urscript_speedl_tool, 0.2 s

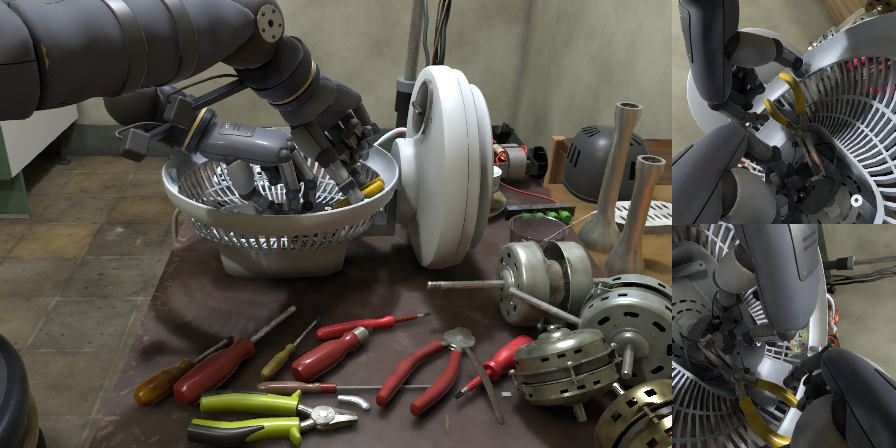R 30 287 655, 58 79 -19, 9 18 98, 44, tips 14 6 124, 15 87 125, 7 44 74, -10 40 65, -22 39 58. L -49 347 705, 40 92 3, -92 39 6, 0, tips 14 -39 122, 23 -49 124, 6 -58 125, -10 -41 60, -22 -40 55. Camera 396, 1 45 89, 100 -2 0

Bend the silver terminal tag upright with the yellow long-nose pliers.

speedl(in_tool([-0.001, 0.004, 0.000, 0.14, 0.04, -0.02]), a=5) # right
rq_move(137) # right
set_thumb([0.000, 0.000, 0.000]) # right
set_index([0.000, 0.000, 0.000]) # right
set_middle([0.000, 0.000, 0.000]) # right
set_ring([0.000, 0.000, 0.000]) # right
set_little([0.000, 0.000, 0.000]) # right
speedl(in_tool([0.000, 0.000, 0.000, 0.00, 0.00, 0.00]), a=5) # left
rq_move(255) # left
set_thumb([0.000, 0.000, 0.000]) # left
set_index([0.000, 0.000, 0.000]) # left
set_middle([0.000, 0.000, 0.000]) # left
set_ring([0.000, 0.000, 0.000]) # left
set_little([0.000, 0.000, 0.000]) # left
